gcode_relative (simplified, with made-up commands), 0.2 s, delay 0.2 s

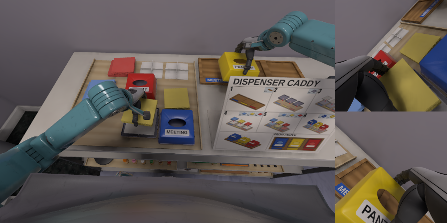R 635 -300 153, -1 0 -100, 100 0 -1, 96, tips 16 -24 116, 21 113 120, 5 114 121. L 399 120 107, -3 0 -100, -99 10 3, 96, tips 16 18 119, 21 -107 123, 4 -106 125. Base. Camera 123 2 565, 51 2 -86, 4 -100 0

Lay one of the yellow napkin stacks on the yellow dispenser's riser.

T2 G91 G1 X-0.5 Y0.3 Z-0.6 A0.0 B0.0 C0.0 S95.3
